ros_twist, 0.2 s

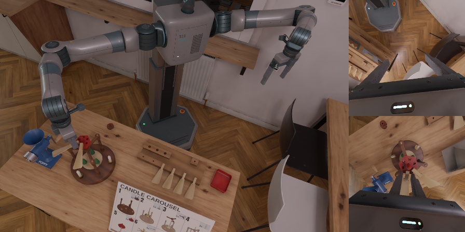R 408 -719 274, 0 0 -100, 99 14 0, 28. L 500 316 406, 0 0 -100, 0 100 0, 128. Base. Camera 1006 -607 1185, -50 33 -80, 44 89 10

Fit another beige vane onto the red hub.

right_twist: {linear: {x: -0.002, y: 0.003, z: 0.023}, angular: {x: 0.00, y: 0.00, z: 0.00}}
right_gripper: {position: 0.028}
left_twist: {linear: {x: 0.000, y: 0.000, z: 0.000}, angular: {x: 0.00, y: 0.00, z: 0.00}}
left_gripper: {position: 0.128}
cmd_vel: {linear: {x: 0.000, y: 0.000}, angular: {z: 0.00}}
